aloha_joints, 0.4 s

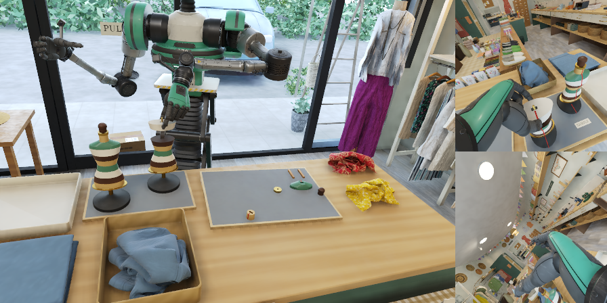R joints -13 13 47 132 99 -49 35, 383 -351 476, 54 83 17, 80 -56 22, 96, tips 15 -12 123, 21 106 124, 4 106 125, -13 107 122, -28 104 102. L joints 78 37 -87 118 36 -78 114, 469 0 265, 14 -39 -91, -94 -34 0, 30, tips 15 -15 124, 15 -74 125, 7 -45 63, -10 -42 56, -22 -42 51. Torso joints 391. Base. Camera 1429 239 697, -88 -2 -48, -6 100 7
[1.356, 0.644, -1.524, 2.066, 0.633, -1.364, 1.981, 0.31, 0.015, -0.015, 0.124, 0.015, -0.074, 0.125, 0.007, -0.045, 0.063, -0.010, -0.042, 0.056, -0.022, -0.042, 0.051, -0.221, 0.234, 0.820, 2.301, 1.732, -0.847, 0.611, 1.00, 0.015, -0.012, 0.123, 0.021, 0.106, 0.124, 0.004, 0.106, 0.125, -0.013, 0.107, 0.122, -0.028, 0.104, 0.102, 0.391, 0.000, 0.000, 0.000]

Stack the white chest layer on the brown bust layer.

[1.309, 0.635, -1.589, 2.031, 0.547, -1.305, 2.023, 0.15, 0.016, -0.034, 0.121, 0.017, -0.056, 0.122, 0.007, -0.045, 0.063, -0.011, -0.042, 0.056, -0.021, -0.041, 0.051, -0.221, 0.234, 0.820, 2.300, 1.732, -0.847, 0.610, 1.00, 0.015, -0.012, 0.123, 0.021, 0.106, 0.124, 0.004, 0.106, 0.125, -0.013, 0.107, 0.122, -0.028, 0.104, 0.102, 0.391, 0.000, 0.000, 0.000]
